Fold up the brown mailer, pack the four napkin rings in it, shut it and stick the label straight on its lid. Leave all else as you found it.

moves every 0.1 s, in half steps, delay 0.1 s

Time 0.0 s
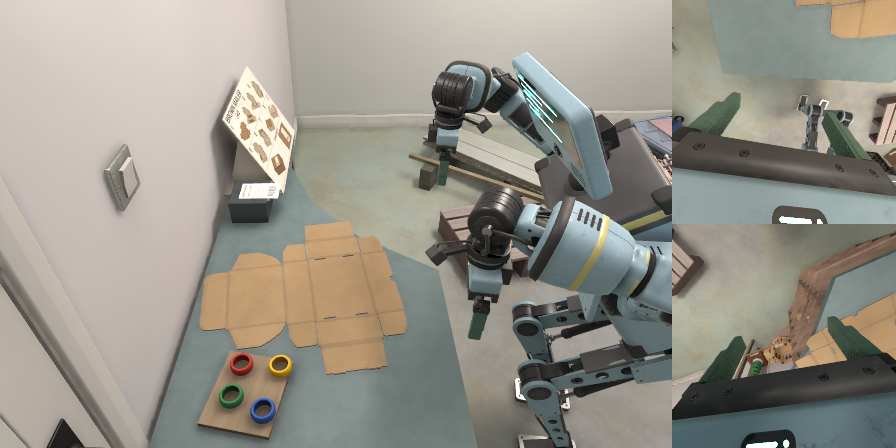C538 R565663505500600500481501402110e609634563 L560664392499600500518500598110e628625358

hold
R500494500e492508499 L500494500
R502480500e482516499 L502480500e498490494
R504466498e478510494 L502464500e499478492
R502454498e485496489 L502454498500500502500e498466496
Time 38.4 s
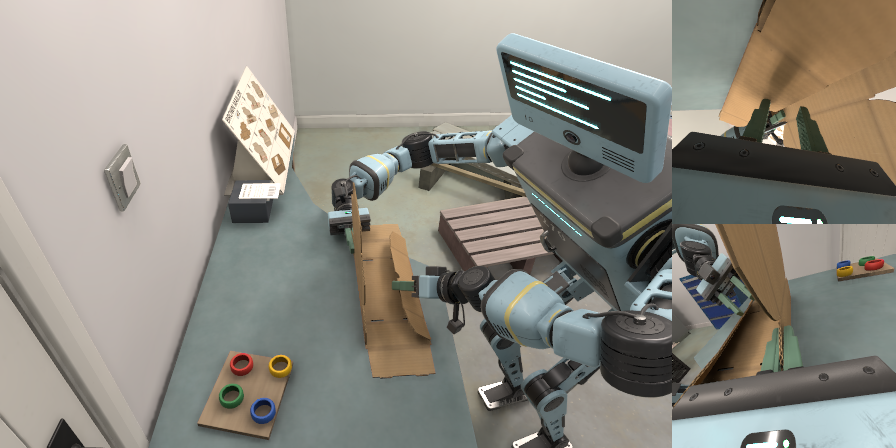C538 R510703475513512402401503487003e563688576 L534701443435552555425450457037e607643353

Le503552486
L494512498e503558488
Le505564488
Le505568492
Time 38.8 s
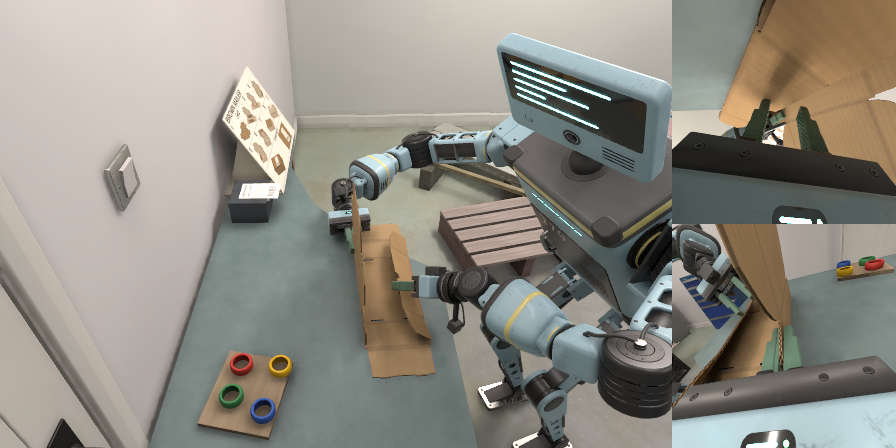C538 R510703475513512402401503487003e563687576 L534701443435552555425450457037e609655349

L494512498498500502500e509570491
Le508574497
L494510498e508572501
Le510574503
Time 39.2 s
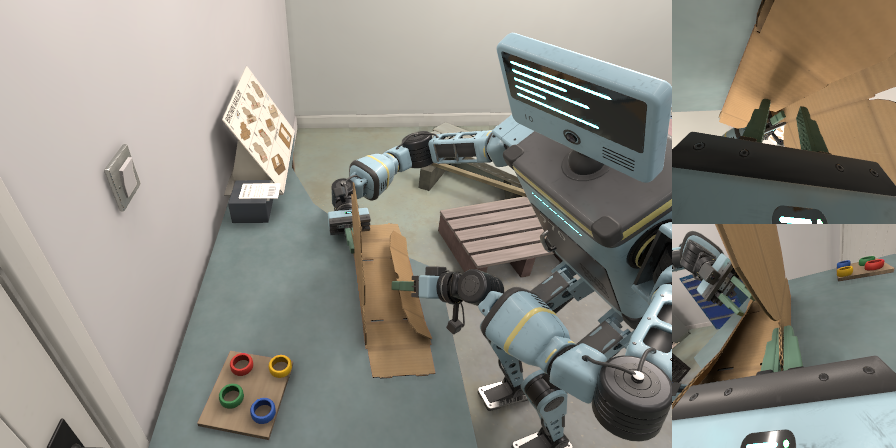C538 R510703475513512402401503487003e563687576 L534701443435552555425450458037e610668348

Le511578507
Le509560507
L494510498
hold
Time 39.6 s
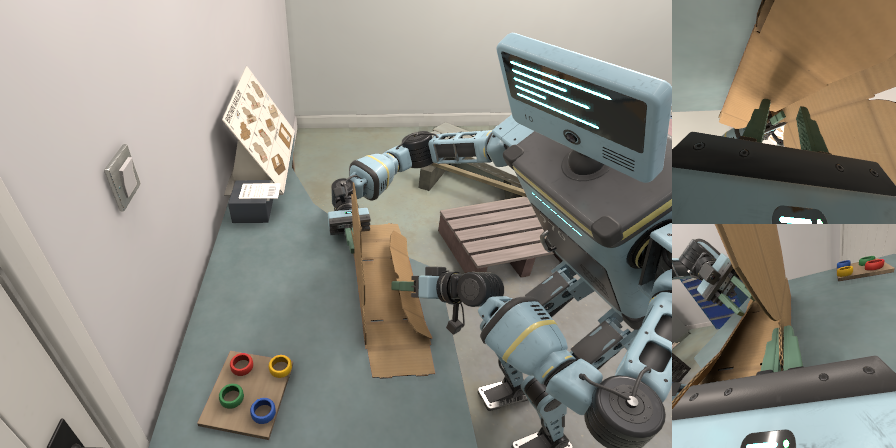C538 R510703475513512402401503487003e563687576 L534702443435552555425450458037e612679349

hold
L492516497501498484500
L490522497503498468500
L492526497501498464500
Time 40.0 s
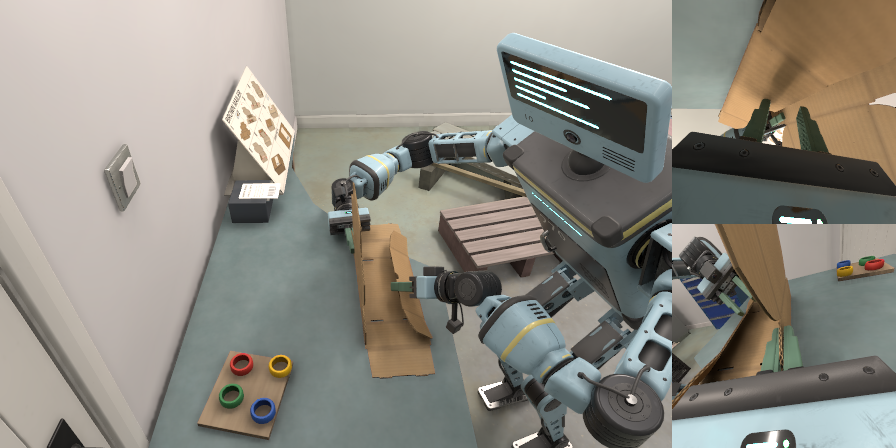C538 R510703475513512402401503487003e563687576 L533702443439556555421457457037e611678349

L492530497501498462500
L492532497501498462500
L492536497499498462500
L492538499499500462500
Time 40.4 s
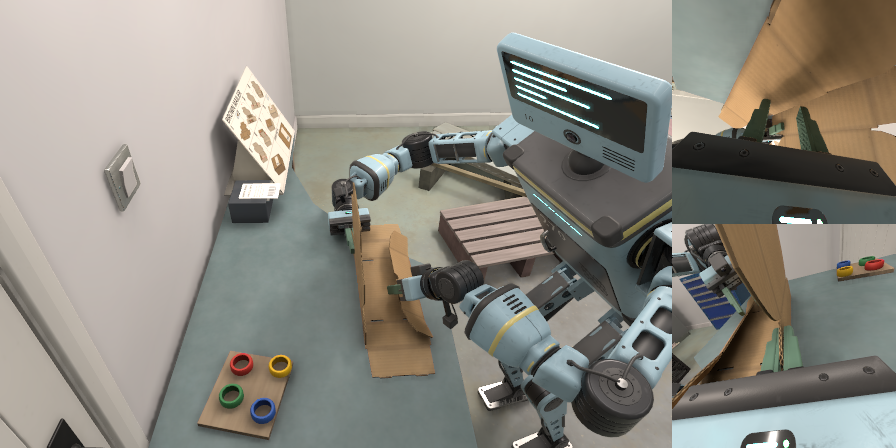C538 R510703475513512402401503487003e563688576 L532703443456569557413481455037e607673352

L492540499499500464500
L494536498498498478500
L494534498497498492500
hold
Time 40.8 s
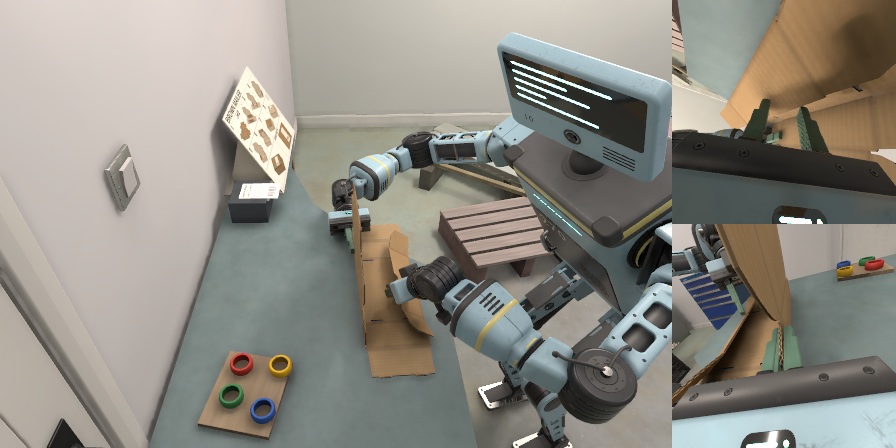C538 R510703475513512402401503487003e563688576 L531705443471576559411501455037e602672357

hold
hold
hold
hold
